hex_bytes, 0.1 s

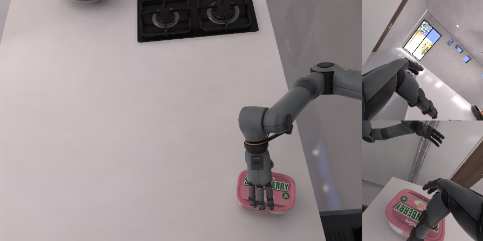R 182 1044 355, 24 96 -11, -17 -7 -98, 96, tips 17 -28 115, 30 110 121, 6 112 122, -18 107 120. L 218 892 38, -52 19 83, 85 4 53, 96, tips 17 13 122, 29 -106 124, 6 -107 125, -18 -107 121. Camera 1166, -6 87 49, 100 7 0

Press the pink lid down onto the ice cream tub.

7CE7F57CE8008FE76E0008008008007F97D38078007D48088067D57FF800800801800800800000800800800800800800800800800800800800
